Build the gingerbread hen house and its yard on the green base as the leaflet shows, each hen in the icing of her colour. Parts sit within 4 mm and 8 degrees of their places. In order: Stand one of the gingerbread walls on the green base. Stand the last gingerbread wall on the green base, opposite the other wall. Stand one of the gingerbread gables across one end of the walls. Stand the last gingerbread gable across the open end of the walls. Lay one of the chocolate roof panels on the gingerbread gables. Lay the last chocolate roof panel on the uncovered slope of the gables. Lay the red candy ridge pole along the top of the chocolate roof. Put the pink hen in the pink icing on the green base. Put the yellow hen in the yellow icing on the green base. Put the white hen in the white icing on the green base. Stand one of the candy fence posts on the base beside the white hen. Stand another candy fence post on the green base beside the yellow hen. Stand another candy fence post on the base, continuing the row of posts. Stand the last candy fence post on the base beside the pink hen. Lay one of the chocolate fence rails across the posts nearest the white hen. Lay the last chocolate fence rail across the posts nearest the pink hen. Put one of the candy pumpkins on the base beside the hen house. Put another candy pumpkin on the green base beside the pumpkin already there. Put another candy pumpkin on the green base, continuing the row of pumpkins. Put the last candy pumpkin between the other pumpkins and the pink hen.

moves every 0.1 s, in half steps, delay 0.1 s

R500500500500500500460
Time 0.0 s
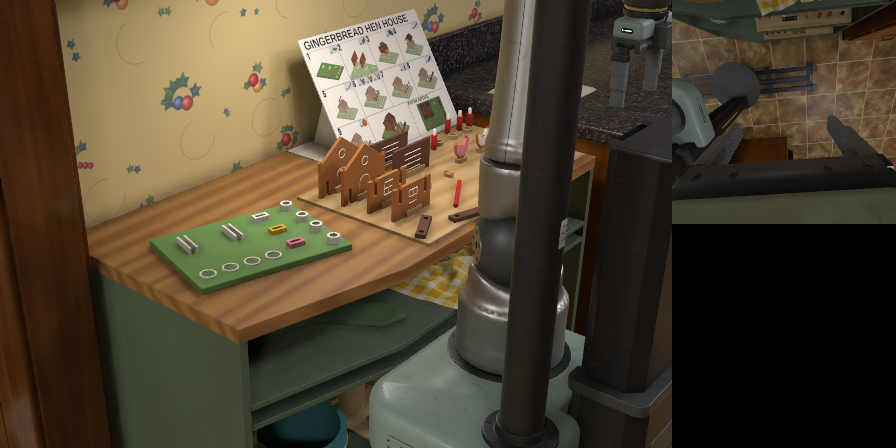C525 R619614600500600500565500576110e564541529

R492500504500500500460
R480500513500500500460
R459502529
R435504546500502500460
R415508558500508500460
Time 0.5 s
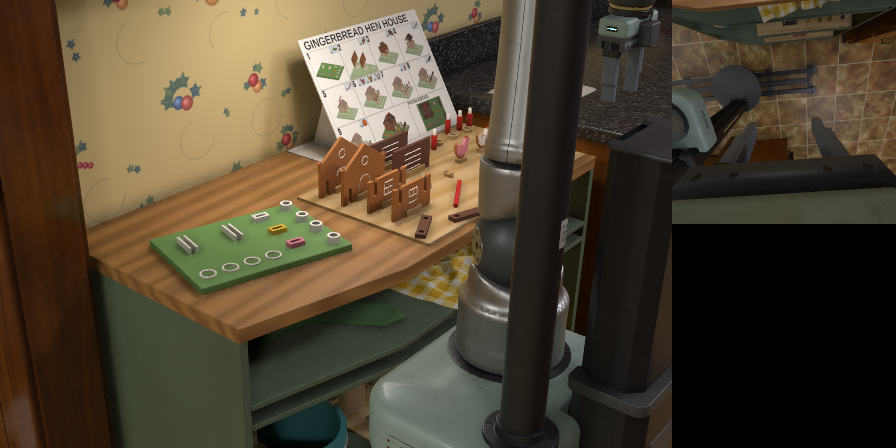C525 R610615606500600500566500575068e563541530

R406512564500514500460
R406516564500532500485
R412518560500552500500
R421520552500566500500
R433520544502570502500
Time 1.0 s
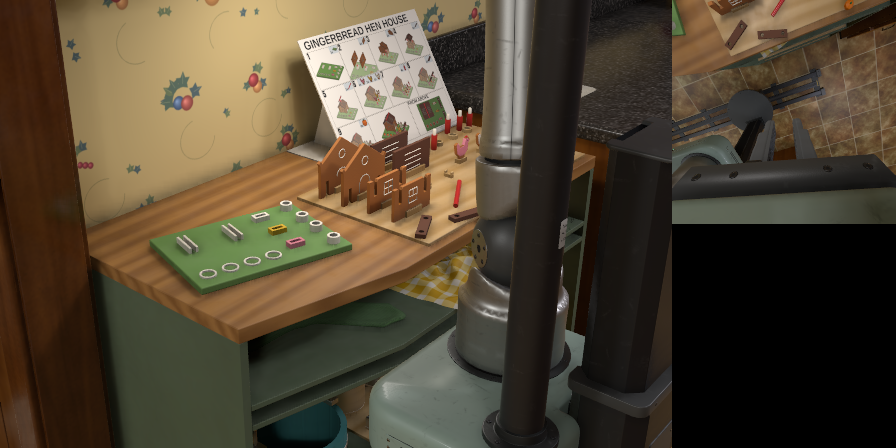C525 R585619623501600499589500545022e557543539

R441522542502570502500
R439524542500570500500
R439528542500572500500
R447528535502572500500
R447530537502570500500
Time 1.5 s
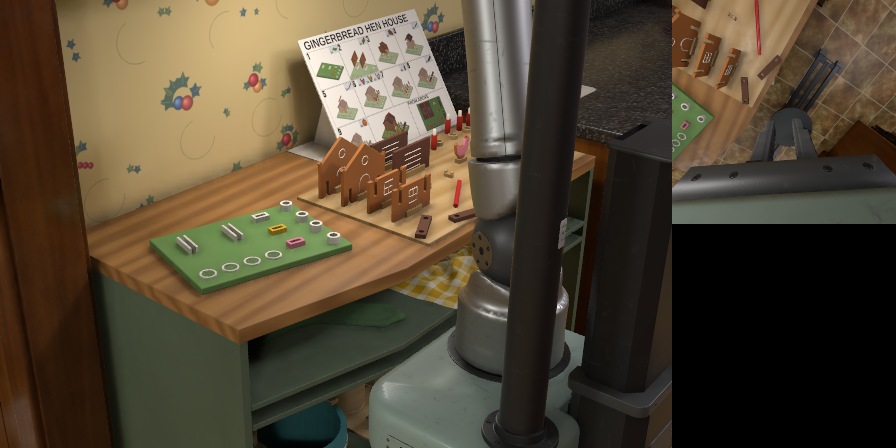C525 R569626634501600500598499479022e548547548

R439538542500570502500
R431552548500560502500
R425562550500542500500
R429562546500524500500
R441558538502510500500
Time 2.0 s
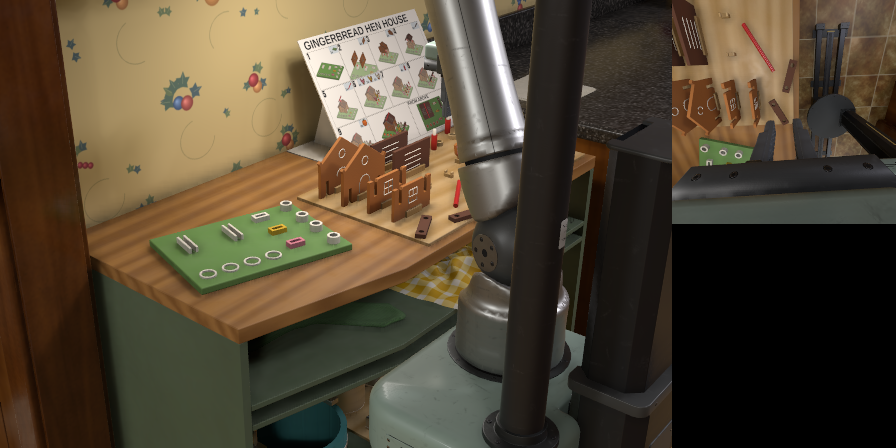C525 R550640647500600499577499436022e537556561

R459544527
R474530519e480520519
R490514510
R496504504
R500500500
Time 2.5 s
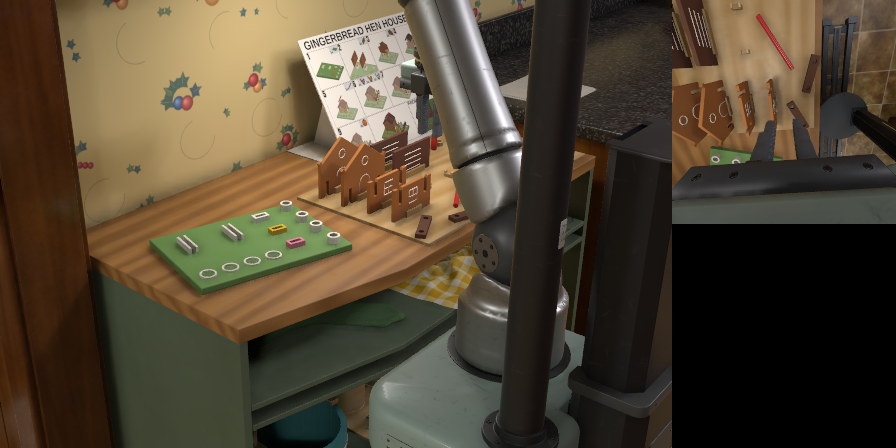C525 R544648652500600500576500435022e532561566

hold
hold
R498504500
R492510502
R484532504
R480562509
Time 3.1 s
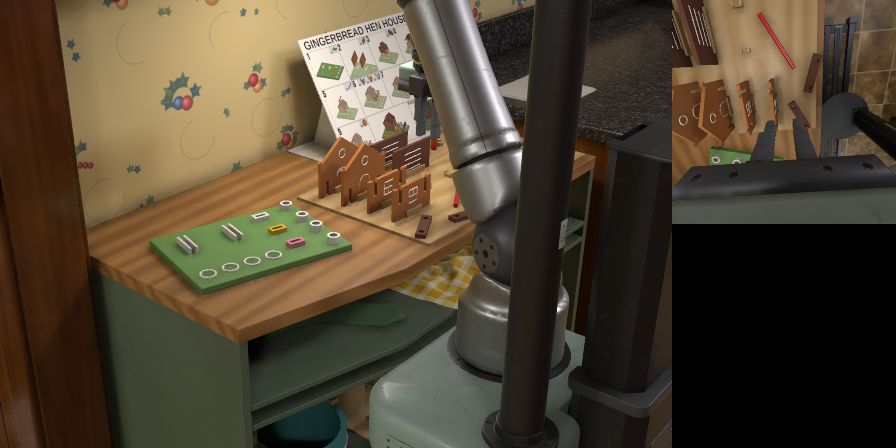C525 R542651652500600500576500435022e531562567

R478576509
R478574507500502500500
R486558504
R494538502
R500518500
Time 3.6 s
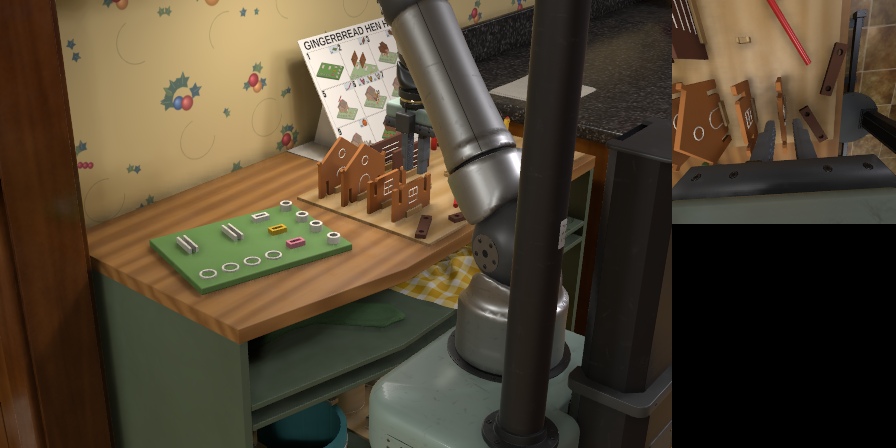C525 R537668654500600500576500435022e527569573

R500506500
hold
hold
R500500500
R496506500
R492514498
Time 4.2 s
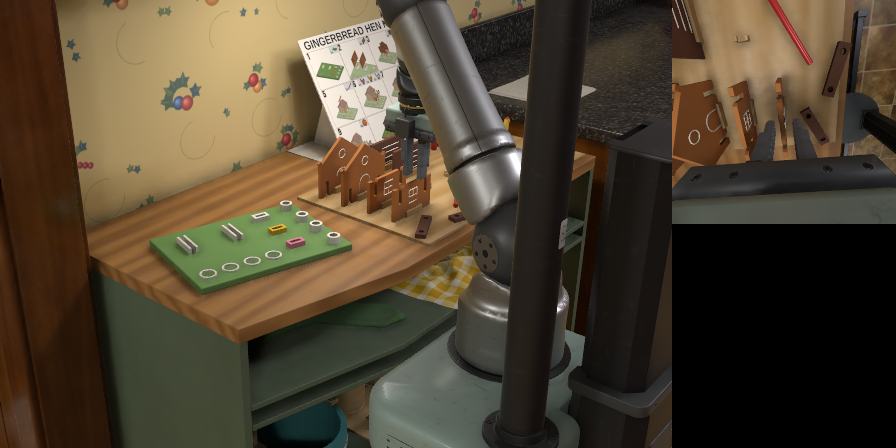C525 R537670654500600500576500435022e527569574

R494528498
R498538500
R500532502
R500520500
R500510500
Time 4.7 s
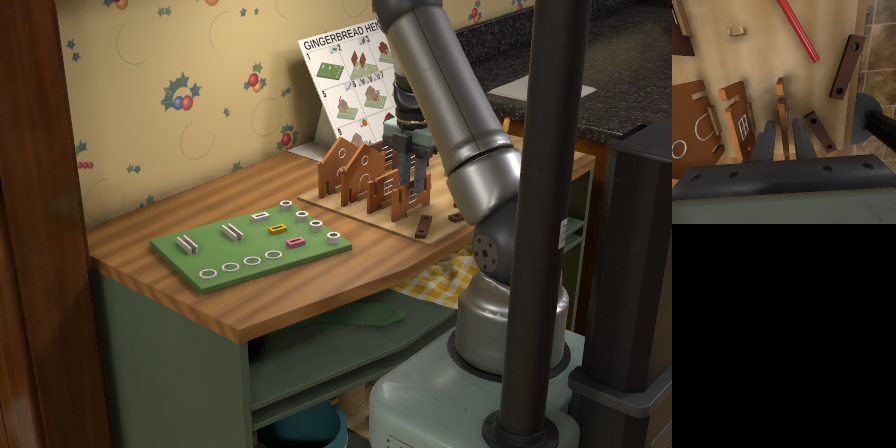C525 R536677653500600500576500435022e526572576

hold
hold
R500500500500500500478
hold
hold
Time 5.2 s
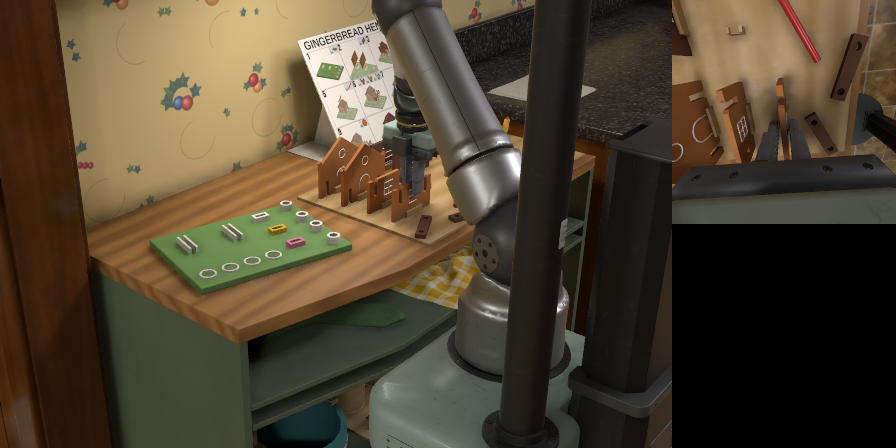C525 R536678654500600500576500435006e526573576

hold
R500498498
R500490498
R500480500
R500474502
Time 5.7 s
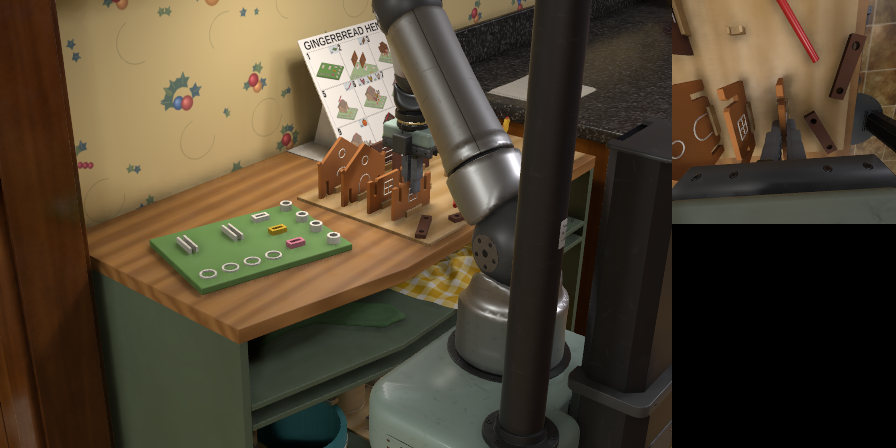C525 R536675653500600500576500435006e526571575

R500472500
R500482500
hold
R500500502
hold
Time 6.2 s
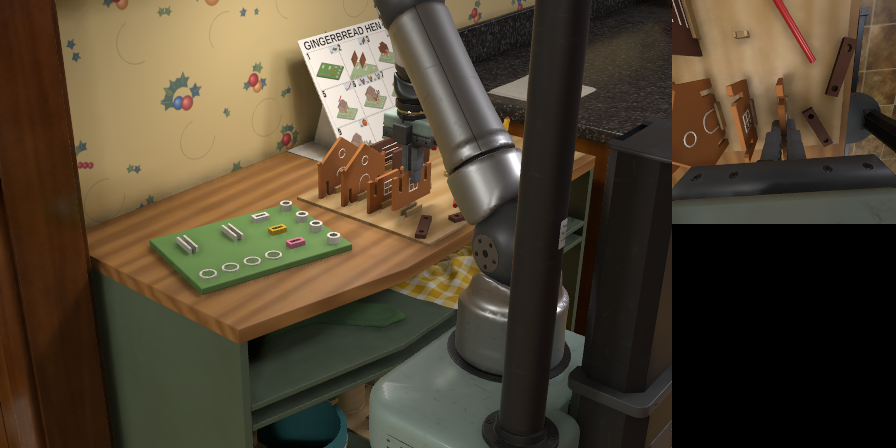C525 R536672654500600500576500435006e527570574

R500496500
R498486498
R494470496
R478446491500496500500
R458428483500490500500
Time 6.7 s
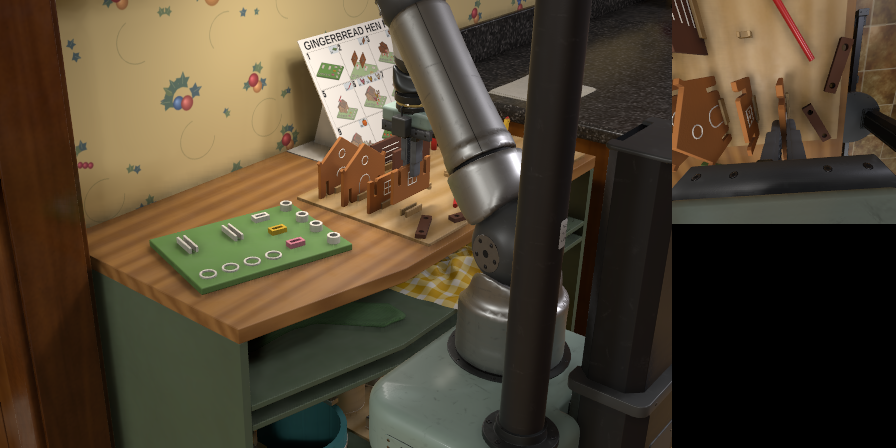C525 R534665653500600500577500436006e527567571

R429436472500478500500
R405458462500466500500
R391482457498460500500
R389498457498456500500
R389508459500454500500e465500473
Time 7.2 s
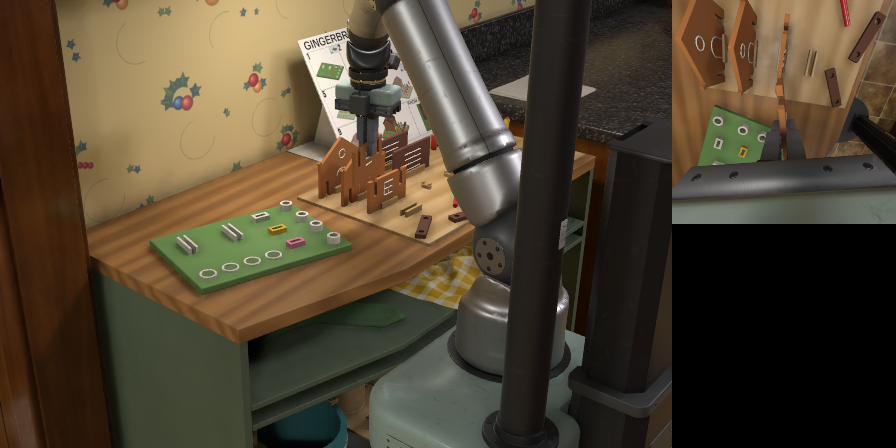C525 R508655642500600500593500463006e522561560

R389514457500454500500
R389520455500456500500
R391522457500456502500
R391520457500454502500
R391518459500454500500
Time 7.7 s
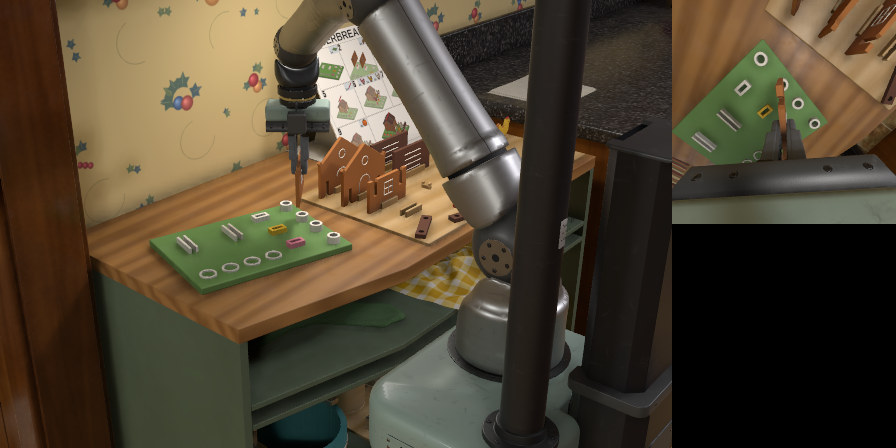C525 R478660630500600500600500507006e512564555

R389520457500456500500
R389522457500456502500
R393524457500456502500
R395524459500458500500
R407524464500470500500
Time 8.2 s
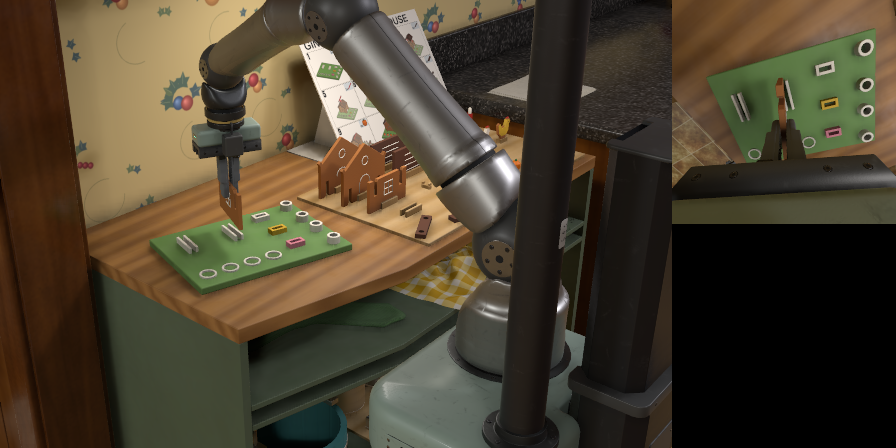C525 R447666618500600500588500548006e500573554

R427524472500482502500
R454520481500490502500
R474516489
R488508496
hold
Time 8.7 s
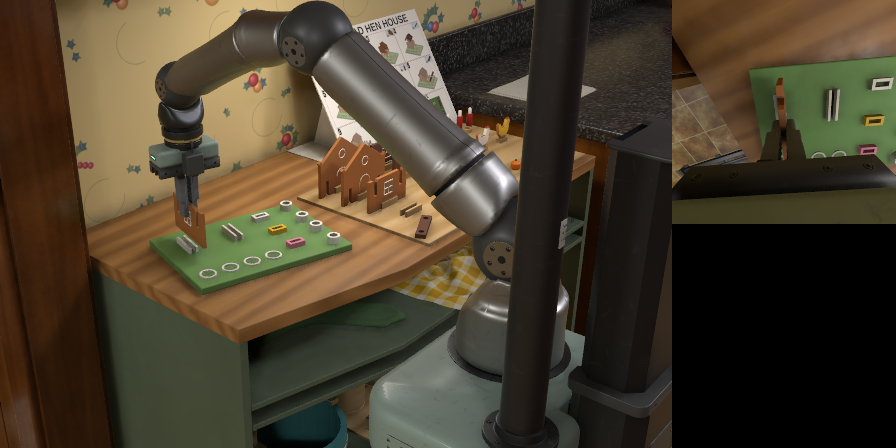C525 R435671614500600500583500555006e494579554

hold
R502500500
hold
R496504500
R492506500
R492508500
R498508500
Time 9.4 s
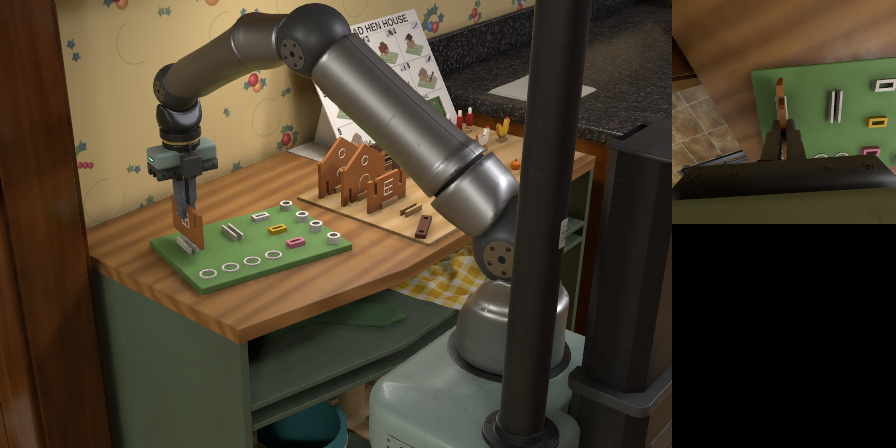C525 R434672614500600500583500555006e494580554

R500510500
R500510500
R500508500
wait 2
R498506500
R498504498
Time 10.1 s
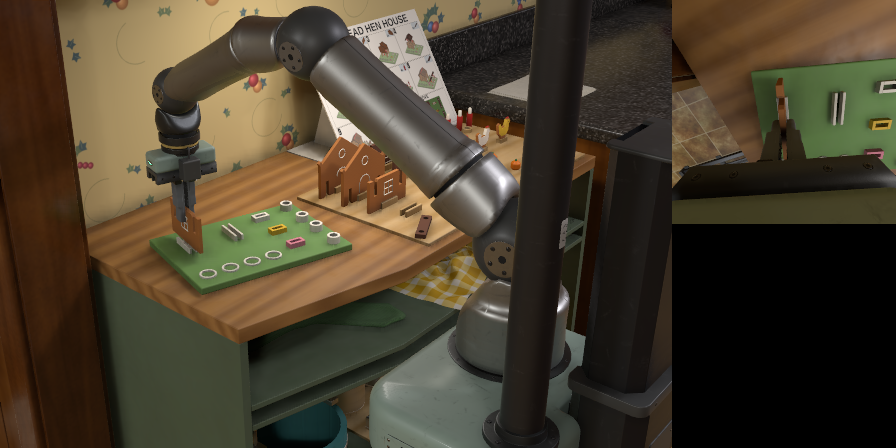C525 R434673614500600500583500555006e493580555

R496504498
R496504498500500500500
R500506500
R502504500
hold
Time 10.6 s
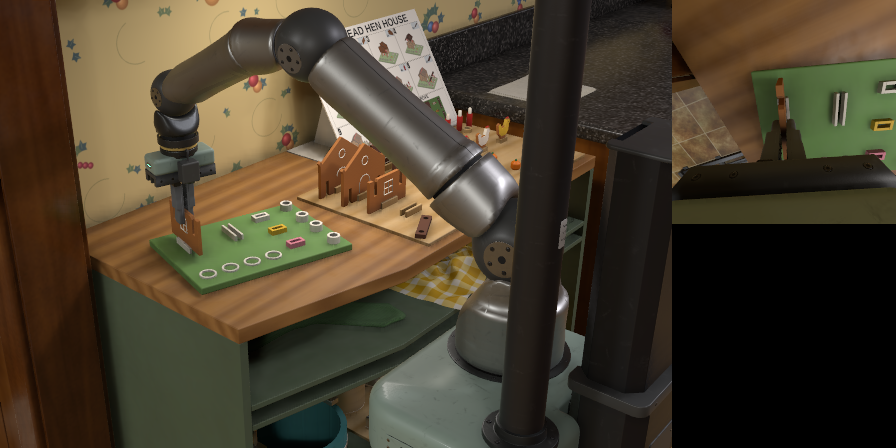C525 R434674614500600500583500555006e493581554

hold
hold
R500506500
R500512500
R502510500
R502504500500500500510
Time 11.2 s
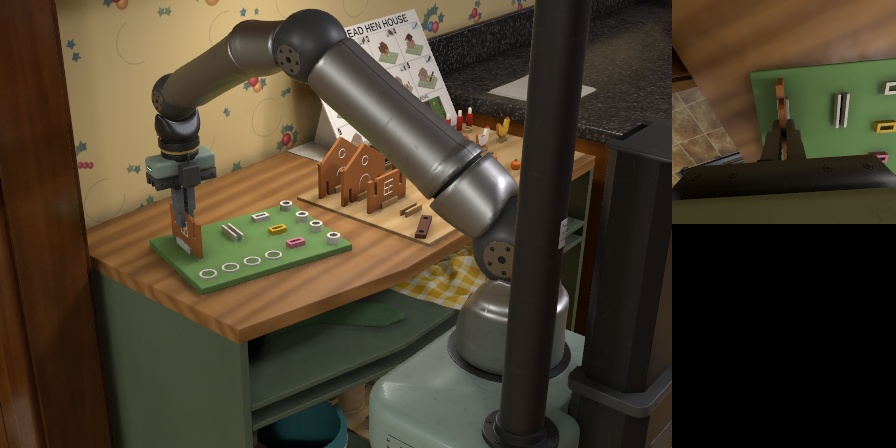C525 R434676614500600500583500555006e493581555

R500502500500500500509
hold
R500500500
R500498500
R500486500
R502468500
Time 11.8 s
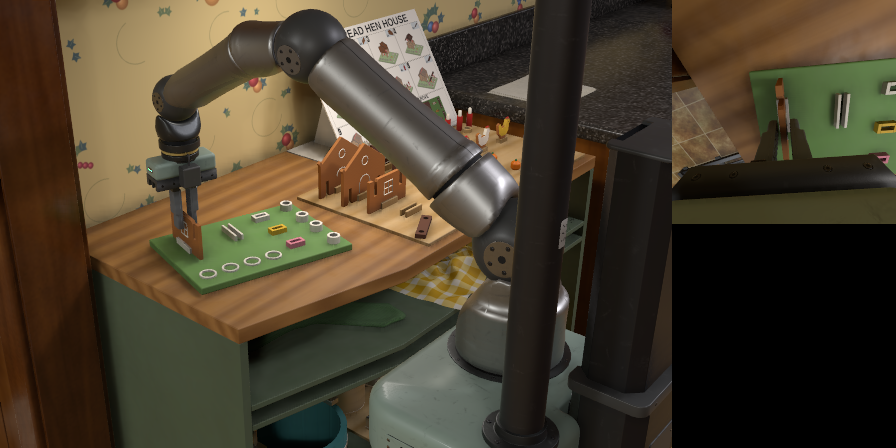C525 R434676614500600500583500555015e493581555

R510440504
R522422513500504500500
R553430531500516500500
R581454546500528500507
R595476554500538500500e534472505
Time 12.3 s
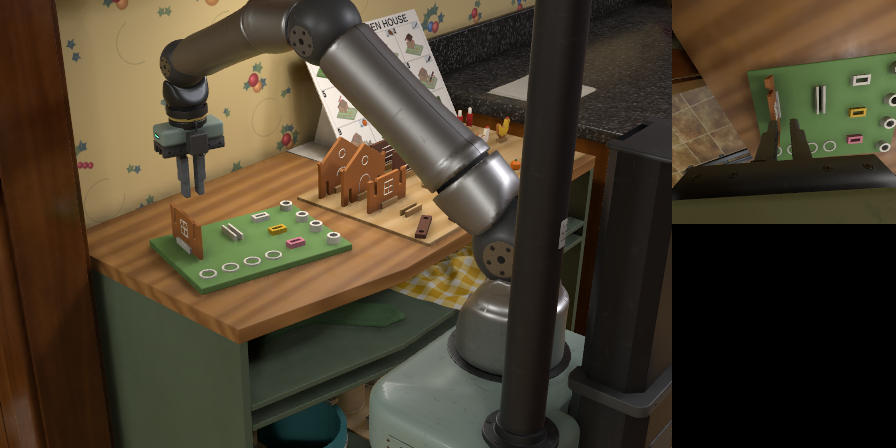C525 R443660618500600500588500548015e501572554

R601490555500544498500
R601502555498546498500
R604508557500548500500
R601510555500548500500
R599512553500546500500
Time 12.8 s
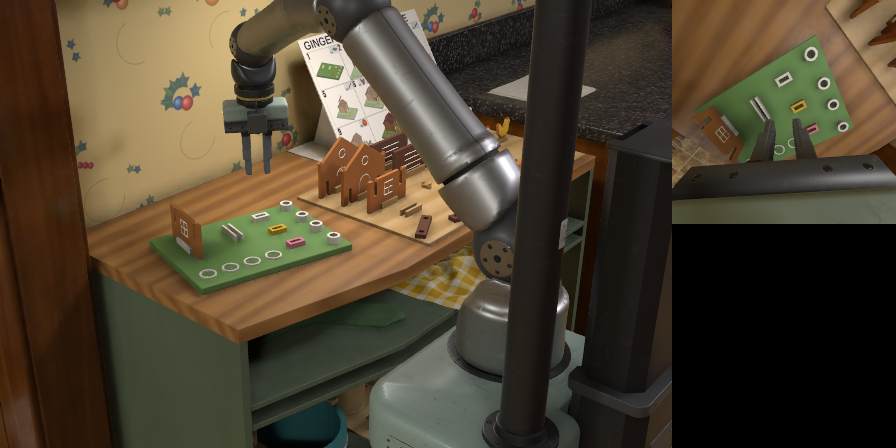C525 R471658634500600500600500506022e510568559

R602514557500546500500
R602514557500548500500
R601514555500546500500
R601514555500546498500
R599516555500546498500
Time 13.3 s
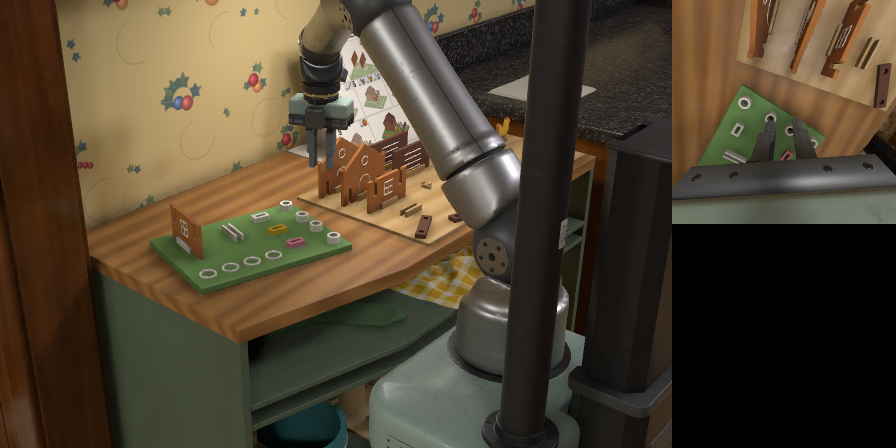C525 R499662649500600500592500462022e517571568

R595518554500544500500
R585518546500532500500
R569518538502520500500
R545518525502510500500
R524514513
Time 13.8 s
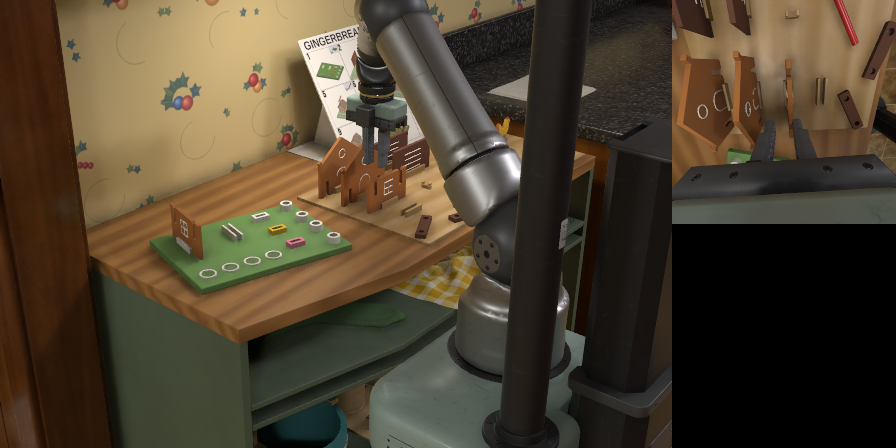C525 R522667662500600500576500435022e523576578

R508508506500500500500
R502504502
hold
hold
R504506500
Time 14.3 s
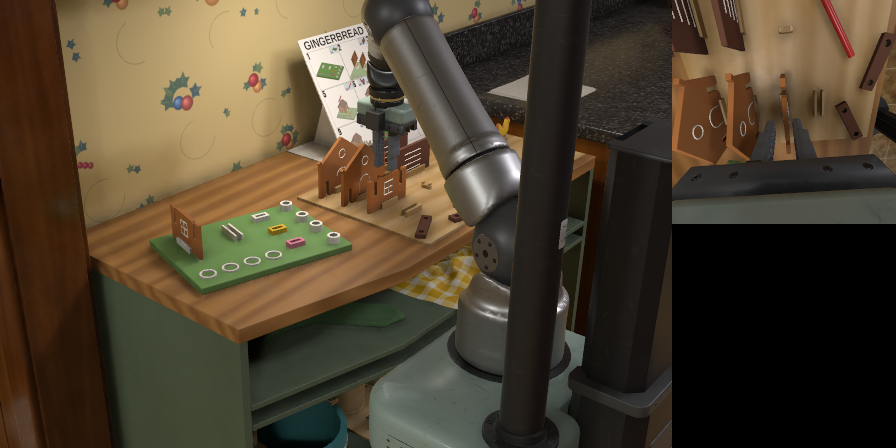C525 R524669663500600500576500435022e523577579

R508516500
R506530500
R502538500
R500532500
R500522500
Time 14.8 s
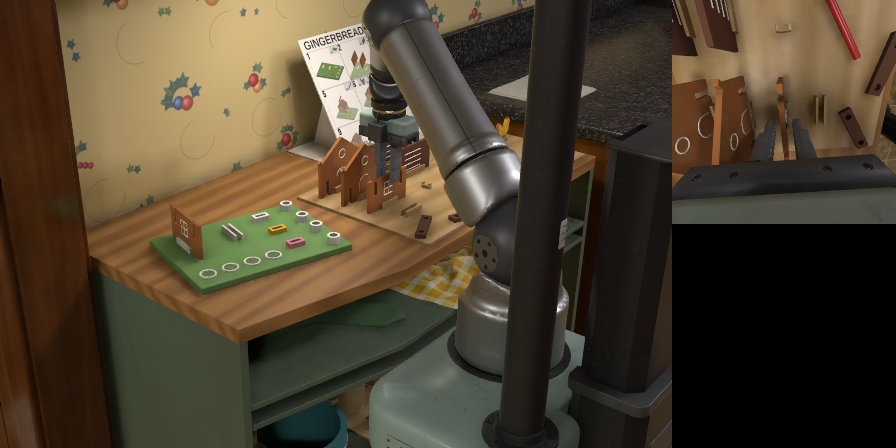C525 R525676663500600500576500435022e523580581

hold
hold
R500500500500500500478
hold
hold
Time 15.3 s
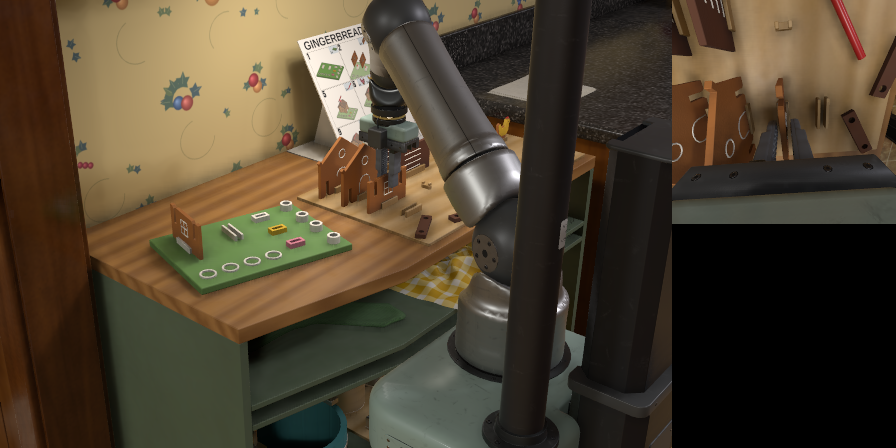C525 R525678663500600500576500435006e523580582

hold
R500498500
R500490500
R500480500e494494492
R500472500
R498472500
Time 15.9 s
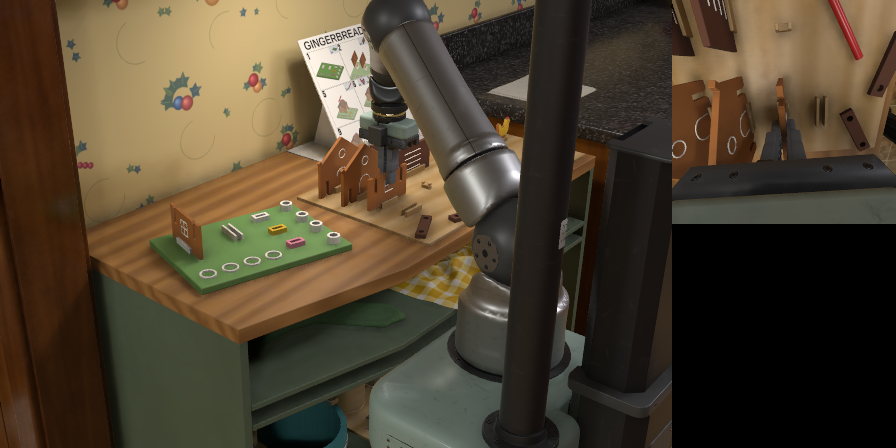C525 R525675663500600500576500435006e522579580

R500482500
hold
R500500500
hold
R500498500
R500484500
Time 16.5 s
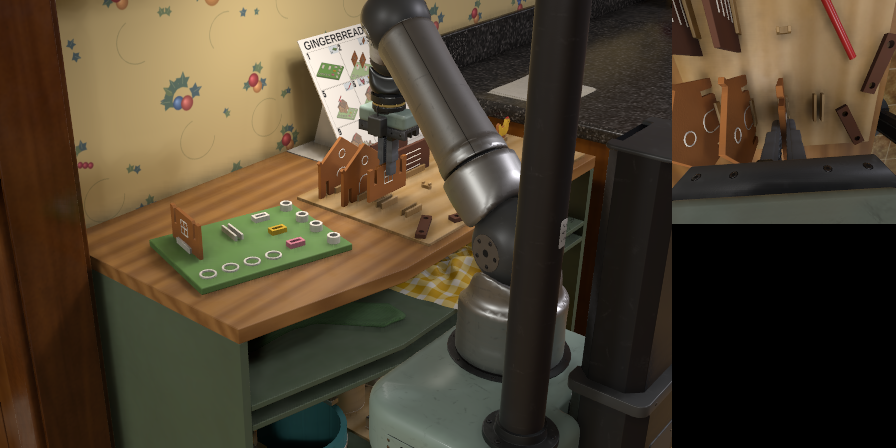C525 R525671663500600500576500435006e523578580

R498466498
R490438494500498500500
R478416489500492500500
R455412475500480500500
R433422466500466500500
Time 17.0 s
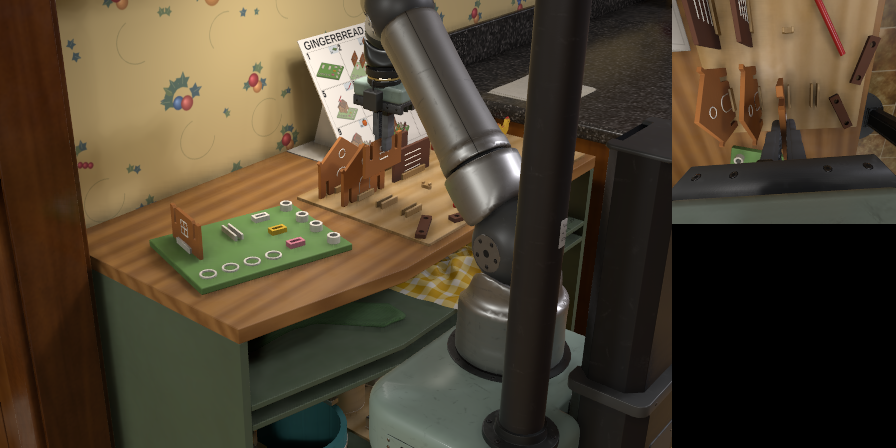C525 R520654660500600500581500441006e523571573

R413446456498454500500
R403470448498446500500
R397494447500442500500
R397508447500442500500
R397520447500442500500
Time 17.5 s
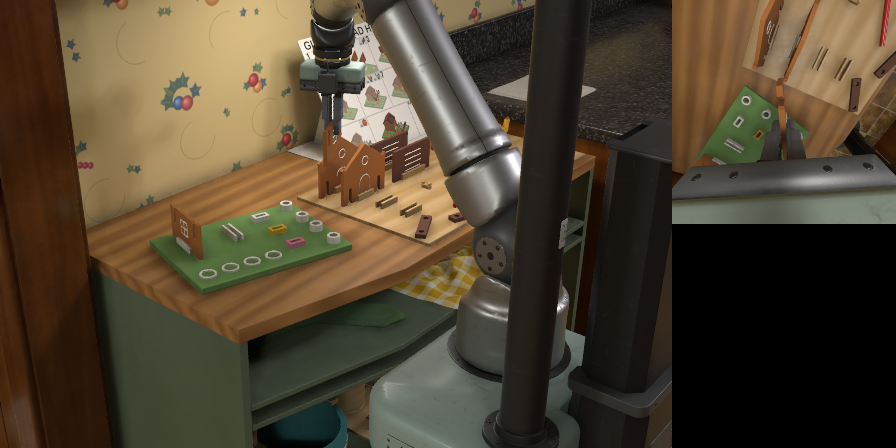C525 R493647646500600500599500488006e518565563

R399526447500442500500
R399530447500444500500
R401536447500446500500
R405546450500448500500
R413554454500454500500
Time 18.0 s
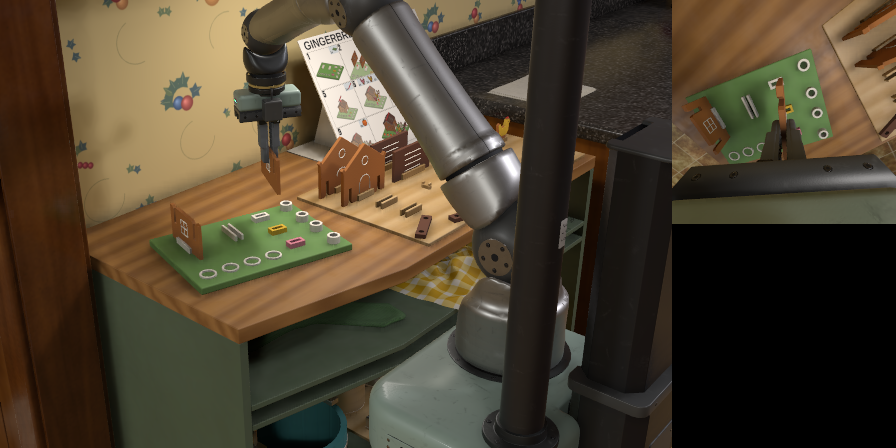C525 R465656632501600500591499541006e509568559

R431562464500468502500
R453560475500484502500
R476548489
R492530496e484516500
R500514498e492506498
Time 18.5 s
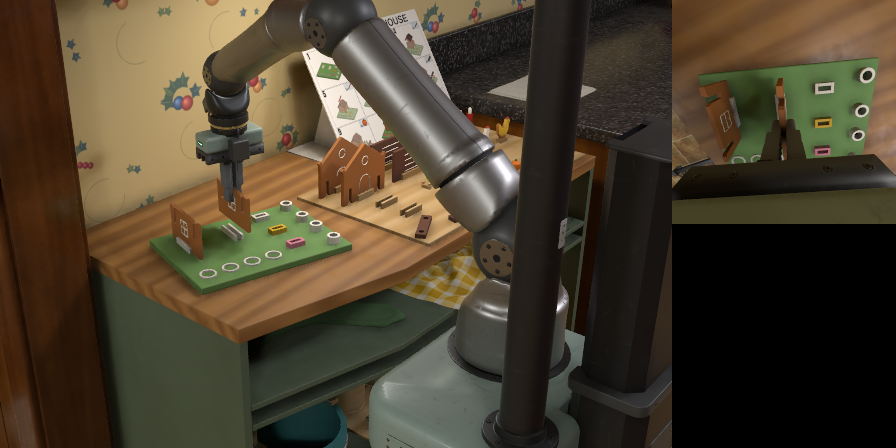C525 R454670626500600500584500555006e502575559

R500504500500500500500
R502500502
hold
hold
R496502500
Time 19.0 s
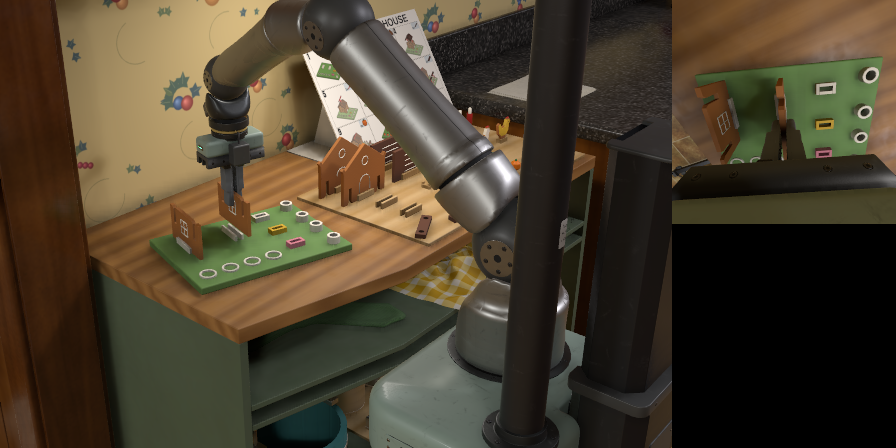C525 R454671626500600500584500555006e502575559

R492506502
R494508502
R498508500
R500508500
R500510500
